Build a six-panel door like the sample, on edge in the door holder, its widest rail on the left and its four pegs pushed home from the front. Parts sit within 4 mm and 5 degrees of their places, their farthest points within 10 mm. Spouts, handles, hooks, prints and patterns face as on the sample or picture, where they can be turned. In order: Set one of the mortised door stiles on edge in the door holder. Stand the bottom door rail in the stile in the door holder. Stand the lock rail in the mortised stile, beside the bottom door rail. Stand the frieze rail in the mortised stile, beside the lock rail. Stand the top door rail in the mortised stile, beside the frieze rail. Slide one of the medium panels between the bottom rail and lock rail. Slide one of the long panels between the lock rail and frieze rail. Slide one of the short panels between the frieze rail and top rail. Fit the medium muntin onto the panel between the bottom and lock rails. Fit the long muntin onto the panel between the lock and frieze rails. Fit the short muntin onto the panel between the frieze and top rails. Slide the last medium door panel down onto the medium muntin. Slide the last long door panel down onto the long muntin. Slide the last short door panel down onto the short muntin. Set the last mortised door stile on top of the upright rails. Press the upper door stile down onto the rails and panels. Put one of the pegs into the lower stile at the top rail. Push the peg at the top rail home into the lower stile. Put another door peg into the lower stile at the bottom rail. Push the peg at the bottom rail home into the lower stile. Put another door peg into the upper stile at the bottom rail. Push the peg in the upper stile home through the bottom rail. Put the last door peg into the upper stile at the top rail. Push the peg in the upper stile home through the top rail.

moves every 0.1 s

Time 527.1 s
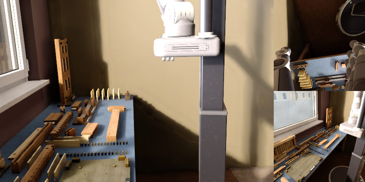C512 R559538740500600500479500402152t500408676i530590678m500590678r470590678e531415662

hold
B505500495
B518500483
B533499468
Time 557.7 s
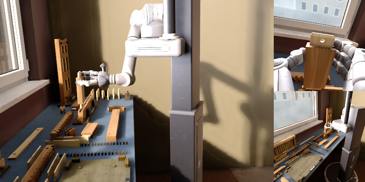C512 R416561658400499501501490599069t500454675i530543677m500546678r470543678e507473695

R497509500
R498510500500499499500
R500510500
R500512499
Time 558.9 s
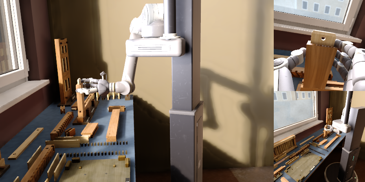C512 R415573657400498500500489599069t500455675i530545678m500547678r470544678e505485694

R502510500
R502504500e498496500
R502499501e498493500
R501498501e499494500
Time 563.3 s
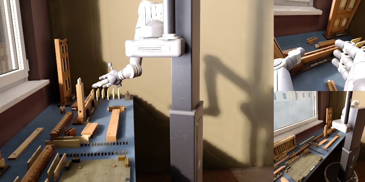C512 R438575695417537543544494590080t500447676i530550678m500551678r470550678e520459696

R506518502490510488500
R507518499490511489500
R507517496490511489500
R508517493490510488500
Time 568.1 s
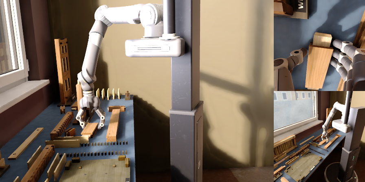C512 R434620621503600500600497505067t500454676i530544678m500544678r470544678e457467668

hold
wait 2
Rt500508500i500492500m500492500r500492500
Rt500512500i500488500m500488500r500488500
Rt500512500i500488500m500488500r500488500
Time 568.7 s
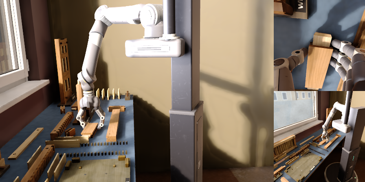C512 R434620621503600500600497505057t500459676i530539678m500539678r470538678e457467668

Rt500501500i500500499m500499500r500500499
Rt500509498i500499499m500496499r500499499
Rt500518495i500494498m500491498r500494498
Rt500523493i500490498m500487497r500490498
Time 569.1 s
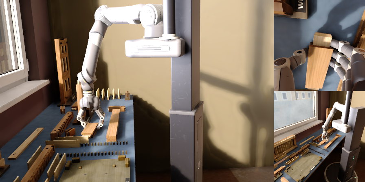C512 R434620621503600500600497505053t500462675i530535677m500538678r470536677e457467668

Rr500490498
Rt500523494i500487498m500483497r500487498
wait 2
R500491500
R500480500e504484501
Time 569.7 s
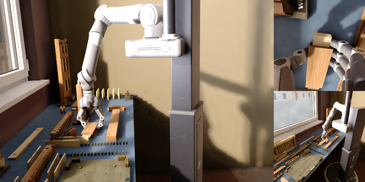C512 R434618621503600500600497505052t500462675i530534678m500537678r470535678e457466668

R502468501e509471504
R507460504e514463505
R518460511500501500500e523460509
R529464519499503501500
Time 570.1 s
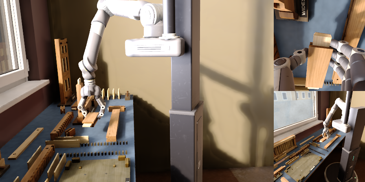C512 R438602623502600501600497504052t500462675i530534678m500537678r470535678e464451670

R532469528500502503500
R530475535502501504500e543471516
R523482541504501506500e544480516
R516486547507500507500e544485516
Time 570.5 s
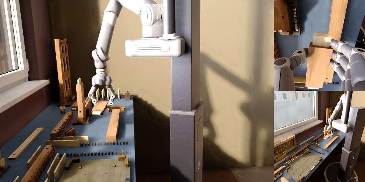C512 R450591639495600504600505502052t500462675i530534678m500537678r470535678e482437678

R511488549509498508500
R506489549510497509500
R501490550511496510500
R497490550512495511500e542504512
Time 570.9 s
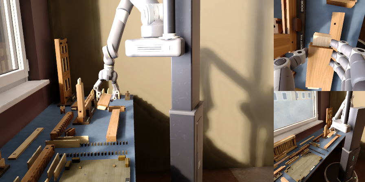C512 R452586662481596518598518508052t500462675i530534678m500537678r470535678e500434685

R494489549513494511500e541508511
R493488547514493510500e537509509
R491487543514493510500e534510508
R489486539514493510500e532512507
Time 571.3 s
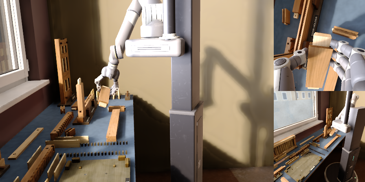C512 R448581683463587534592530523052t500462675i530534678m500537678r470535678e517437689

R489485536514492510500
R488484533514492509500
R487484530514492509500
R486485528514491509500
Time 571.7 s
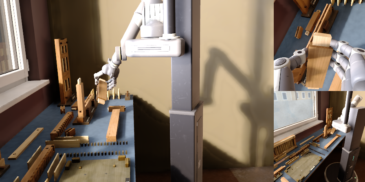C512 R442574698447572545584536541052t500462675i530534678m500537678r470535678e528442691

R487485525514490508500
R487485522514490508500
R486486517513490508500
R487485514513490508500
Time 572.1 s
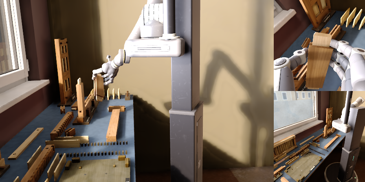C512 R435567708432555549571535560052t500462675i530534678m500537678r470535678e536448693

R487485510513490508500
R487486507513489508500
R486486505513489507500
R487486504513489507500
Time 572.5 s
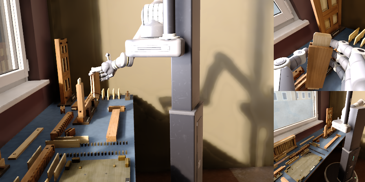C512 R429560712419536546556529577052t500462675i530534678m500537678r470535678e542455694

R487488502513488507500
R488491499512488506500e500512502
R488493496512488506500e495511503
R488495493512487506500e494512503
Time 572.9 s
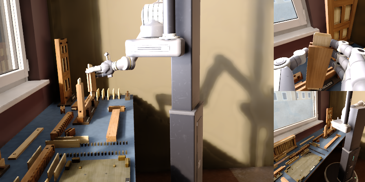C512 R423555711408519535538517591052t500462675i530534678m500537678r470535678e542460695

R489499489512486505500e493514503
R490500487512486505500
R490502485511487505500
R489504484510487504500
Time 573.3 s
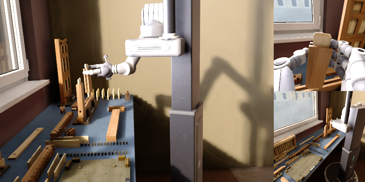C512 R418555705402506517517502598052t500462675i530534678m500537678r470535678e538466696

R490506484510487504500
R492507486509489504500
R495511491506493502500
R498514496
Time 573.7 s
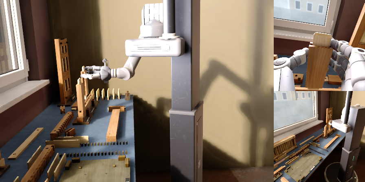C512 R414559699400500501501490599052t500462675i530534678m500537678r470535678e532473697

R500509499500499500500
R500502500
hold
hold
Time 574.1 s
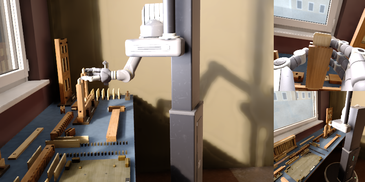C512 R414561698400500500500490599052t500462675i530534678m500537678r470535678e532475697

R499504499500501500500
R499509498
R500511498500501500500
R500511499
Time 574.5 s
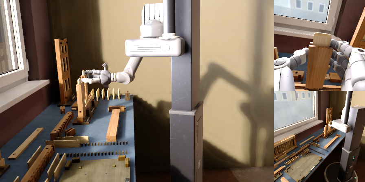C512 R414565698400500502502490599052t500462675i530534678m500537679r470535678e531478697

R500512499
R500516499500500500500
R500517500
R501518499
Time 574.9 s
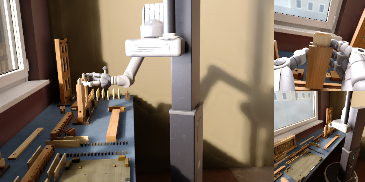C512 R414570697400499502502489599052t500462675i530534678m500537679r470535678e530483697

R501518499
R501517499
R501517499t500524493i500488497m500485496
R500519498
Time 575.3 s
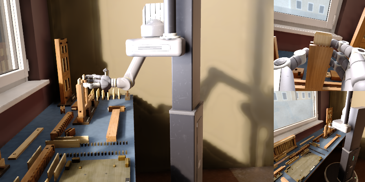C512 R414572697400497502502489599052t500464675i530536678m500538679r470535678e530488696

R501516499
R502511500
R501505500
R501500501
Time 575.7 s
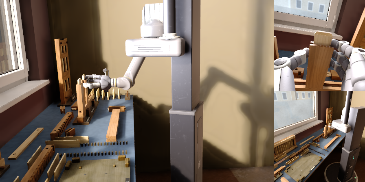C512 R414572697400498502502489599051t500464675i530536678m500539678r470535678e530487696

R502500501
hold
R501500500
hold
Rt500517495i500491498m500488498r500491498
Rt500506499i500497500m500496500r500497500
Rt500499500i500501500m500501500r500501500
Rt500498500i500502500m500502500r500502500
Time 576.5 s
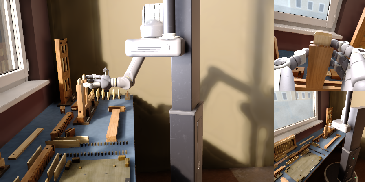C512 R414572697400499502502490599054t500462676i530537678m500540679r470537678e530486696

Rt500497500i500503500m500503500r500503500
Rt500496500i500504500m500504500r500504500
Rt500491500i500508500m500508500r500508500
Rm500505499
Rm500502499
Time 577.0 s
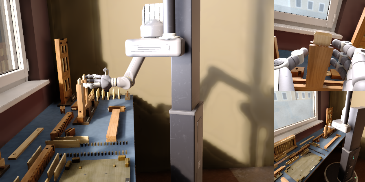C512 R414572697400499502502490599068t500455676i530544678m500546679r470544678e530485696

hold
hold
hold
R501500500
R506500500
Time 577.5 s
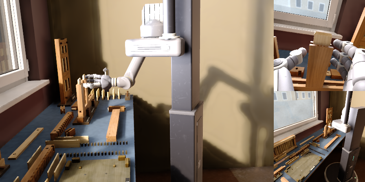C512 R415572697400499502502490599070t500452675i530545678m500546678r470545678e530485696

R513500499
R521500499
R525500498
R521501499
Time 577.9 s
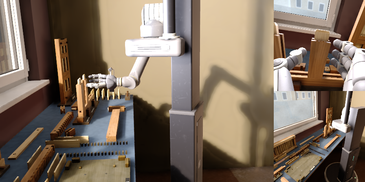C512 R424572697400500502502490599070t500452675i530545678m500546678r470545678e536484696

R514500499
R507500500
hold
hold
hold
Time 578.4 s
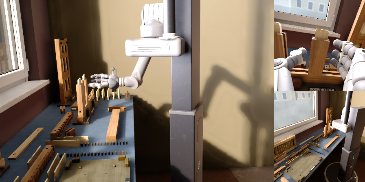C512 R427572697400499502502490599070t500452675i530545678m500546678r470545678e538483696

R505500494t500505500i500495500m500495500r500495500
R512500487
R520500480i500495500m500495500r500495500
R525499474t500500501i500499500m500500501r500499500
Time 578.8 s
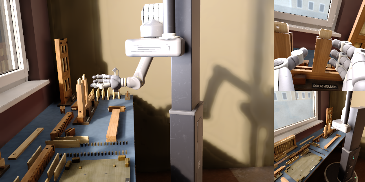C512 R432572692400500502502489599062t500456675i530541678m500542678r470541678e542483695

R526500472t500506500i500497500m500497500r500496500
R525500474t500503500i500498500r500498500
R520500480t500507499i500496499m500496499r500496499
R512500487t500501500i500499500m500499500r500499500
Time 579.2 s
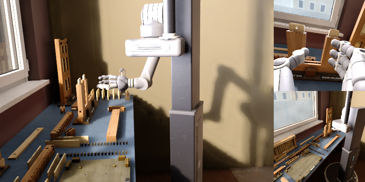C512 R443572682400500503503489599056t500460676i530539678m500539678r470539678e549482694

R505500493
R501500498r500501500
Rt500499500
Rt500499500
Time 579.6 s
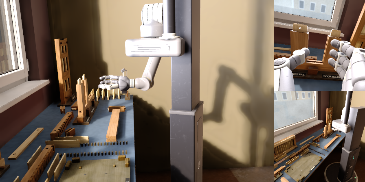C512 R445572680400499502502490599056t500460676i530539678m500539678r470538678e550482694

hold
B498500506
B494500515
B490500525
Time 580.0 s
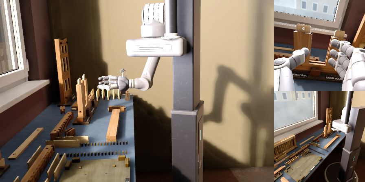C512 R443572676400499498498490599056t500460676i530539678m500539678r470539678e548482694

B486500532
R500500499 B482499541
B479499548
B476499554
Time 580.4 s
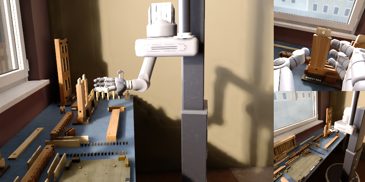C512 R440572657402499483483490598056t500460676i530539678m500539678r470539678e541482691

B474499560
R500500499 B473499566
B472499569
B471499572
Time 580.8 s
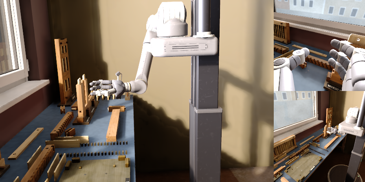C512 R440572629408499461462490592056t500460676i530539678m500539678r470539678e532482686

B470498573
B471498573
B473499569
B474499565
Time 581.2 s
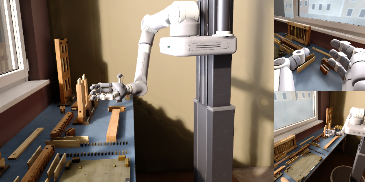C512 R448572602419499442442490581056t500460676i530539678m500539678r470539678e524482678

B476499561
B479499555
B482499547
R499500501 B485499539
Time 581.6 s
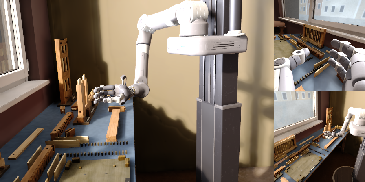C512 R456572584430499429429490570056t500460676i530539678m500539678r470539678e519482671

B489500530
B493500520
B497500511
R500500501 B504500504
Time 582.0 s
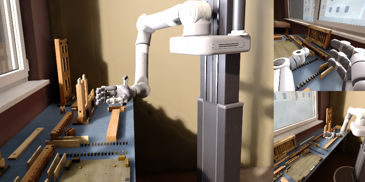C512 R459572579433499426426490567056t500460676i530539678m500539678r470539678e518482668

R500500501 B514500502
B525500504
B535500506
B543500506
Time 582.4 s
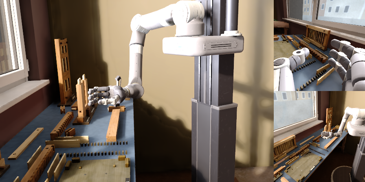C512 R448572575433499426427490567056t500460676i530539678m500539678r470539678e509482664

B551501505
B557501504
B562501502
B564501501
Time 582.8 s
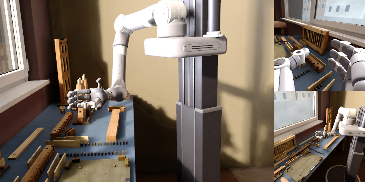C512 R425572562433499425426490566056t500460676i530539678m500539678r470539678e486482653

B564501500
B563500499
B560500499
R500500500 B555500501
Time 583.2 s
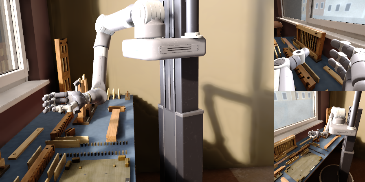C512 R399572550433500425426490566056t500460676i530539678m500539678r470539678e461482640

B547500501
B539500500
B530500500
B520500500
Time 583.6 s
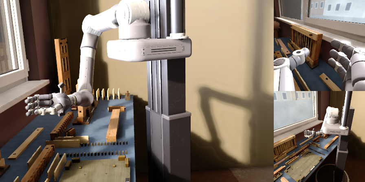C512 R385572543433500425426490566056t500460676i530539678m500539678r470539678e444482632

hold
hold
hold
hold
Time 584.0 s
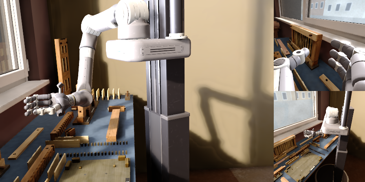C512 R385572543434499425426490566056t500460676i530539678m500539678r470539678e442482631

hold
hold
hold
R501501493500500497500
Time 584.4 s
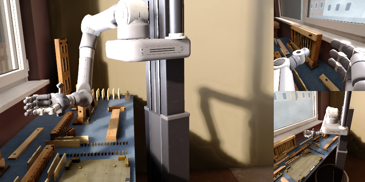C512 R384572543433500426426490566056t500460676i530539678m500539678r470539678e442482632

R502502484499501494500
R504502473498502490500
R506504465498502487500
R507505460498502484500
